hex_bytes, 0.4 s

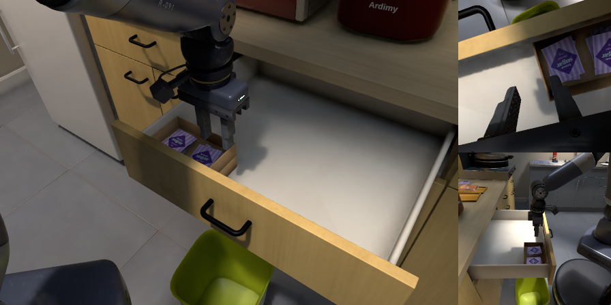R -41 429 477, 1 100 1, -80 0 59, 38. Camera 568, -3 70 71, 100 5 0

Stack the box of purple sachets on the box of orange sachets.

93F6A157E80080080051A
